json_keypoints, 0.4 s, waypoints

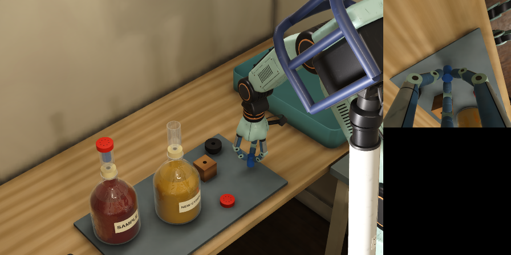R 474 -69 855, 1 0 -100, -50 87 -1, 19, tips 0 -17 147, 15 9 146, -15 9 147. Camera -452 972 2145, 57 -50 -65, -67 -74 -2
{"arm": {"points": [472.3, -68.6, 974.8, 483.5, -85.3, 854.9, 464.2, -51.8, 854.7], "thumb": [0.0, -16.8, 146.7], "index": [15.4, 8.7, 146.2], "middle": [-15.0, 9.0, 146.8]}}

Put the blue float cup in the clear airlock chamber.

{"arm": {"points": [483.9, 18.9, 1087.9, 490.6, 8.6, 967.9, 478.8, 29.2, 967.8], "thumb": [0.0, -12.2, 145.0], "index": [10.8, 6.2, 144.0], "middle": [-9.0, 5.4, 143.9]}}
